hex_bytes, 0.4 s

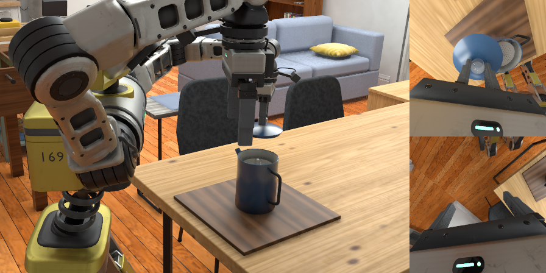R 60 265 737, 0 100 0, -8 0 100, 110. L 187 499 1426, 0 100 0, -24 0 -97, 29. Base. Camera 1507, 1 36 93, 100 -2 0

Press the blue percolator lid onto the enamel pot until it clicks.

80080080080080080000080A93B7FC80D8037FFFFF800800800
